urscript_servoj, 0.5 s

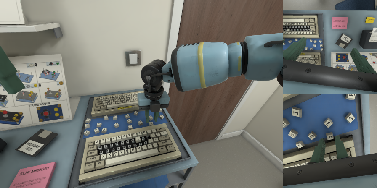R joints 144 10 -122 84 -57 69 52, 528 -43 47, -1 0 -100, 14 -99 0, 25. L joints 163 53 -90 108 131 -115 65, 352 262 314, 0 0 -100, 0 100 0, 110. Torso joints 413. Camera 198 0 402, 82 0 -57, 0 -100 0
servoj([2.5058, 0.1727, -2.1340, 1.4683, -1.0024, 1.2115, 0.9092]) # right
rq_move(197) # right
servoj([2.8437, 0.9171, -1.5687, 1.8822, 2.2937, -2.0001, 1.1325]) # left
rq_move(0) # left
set_torso([0.413])

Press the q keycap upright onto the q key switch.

servoj([2.4850, 0.1696, -2.1501, 1.4831, -1.0257, 1.1758, 0.9339]) # right
